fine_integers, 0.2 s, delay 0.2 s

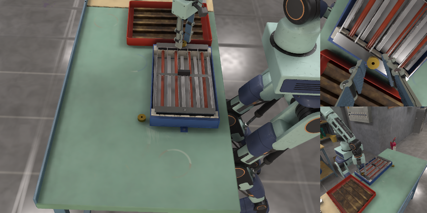R 379 -105 79, 0 0 -100, 63 77 0, 38. Base. Camera 476 982 941, -2 -66 -75, -100 -2 4
37943,-10476,7947,10565,29558,28,3814,0,0,0

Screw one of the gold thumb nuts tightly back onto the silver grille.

37962,-10487,7929,10626,29558,50,1313,-4,13,0
